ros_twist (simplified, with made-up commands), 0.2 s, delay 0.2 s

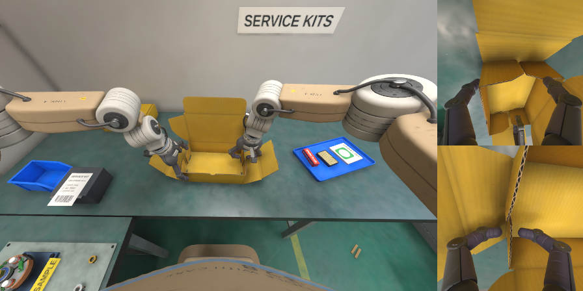R 474 -100 835, 14 8 -99, 0 100 8, 25, tips 0 -21 130, 0 20 130. L 429 128 864, 25 -25 -93, 97 10 23, 110, tips 0 67 145, 0 -59 147. Base. Head 0 48. Camera 102 1 1333, 67 0 -75, 0 -100 0

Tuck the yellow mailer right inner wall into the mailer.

right_twist: {linear: {x: -0.033, y: -0.012, z: 0.220}, angular: {x: 0.35, y: 0.00, z: 0.08}}
right_gripper: {position: 0.025}
right_thumb: {thumb_x: 0.000, thumb_y: 0.000, thumb_z: 0.000}
right_index: {index_x: 0.000, index_y: 0.000, index_z: 0.000}
left_twist: {linear: {x: 0.000, y: 0.002, z: 0.000}, angular: {x: 0.00, y: 0.00, z: 0.00}}
left_gripper: {position: 0.096}
left_thumb: {thumb_x: 0.000, thumb_y: 0.000, thumb_z: 0.000}
left_index: {index_x: 0.000, index_y: 0.000, index_z: 0.000}
cmd_vel: {linear: {x: 0.000, y: 0.000}, angular: {z: 0.00}}
head: {pan: 0.00, tilt: 0.00}
